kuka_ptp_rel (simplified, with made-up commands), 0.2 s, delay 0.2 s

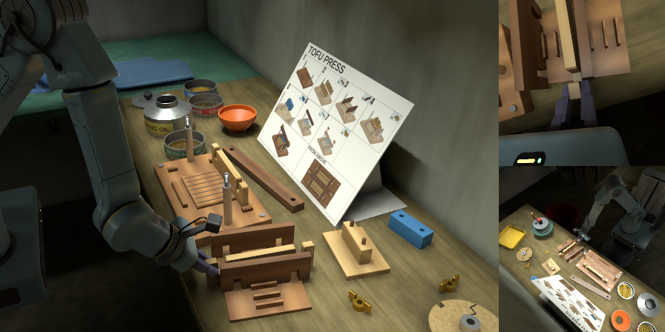R joints 28 37 -14 132 122 45 10, 479 -255 54, 68 -10 -73, -15 -99 0, 13. Torso joints 504. Camera 310 -851 669, 32 78 -54, 92 -38 0

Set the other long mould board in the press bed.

PTP_REL {A1 0.56, A2 -4.10, A3 0.77, A4 -0.17, A5 -3.27, A6 -3.87, A7 4.99}
GRIP(0.2)
